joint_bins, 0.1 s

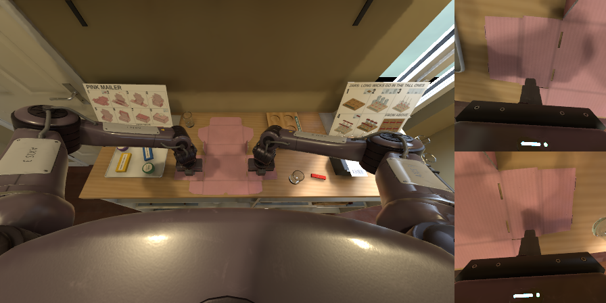R joints 61 36 -97 94 -68 -29 145, 407 -154 53, 4 -7 -100, 0 -100 7, 0. L joints 77 35 -119 97 -57 -19 152, 405 172 53, 4 6 -100, 2 -100 -6, 0. Torso joints 928. Base. Head 0 60. Camera 124 0 761, 49 0 -87, 0 -100 0

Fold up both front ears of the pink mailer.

126 130 124 131 125 124 132 0 121 132 131 131 122 120 128 0 128 128 128 128 128 128
